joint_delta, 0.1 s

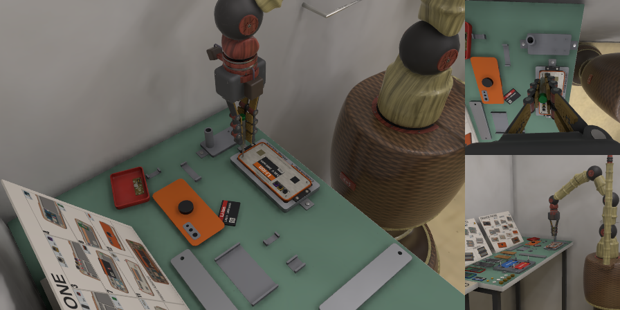R joints 7 -4 29 100 0 55 -107, 509 -56 945, 0 -1 -100, -98 -18 1, 10. Torso joints 90. Base. Camera 843 512 1567, -33 -61 -72, -86 51 -4

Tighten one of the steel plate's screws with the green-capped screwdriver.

R502502502501502494673490 B500500500
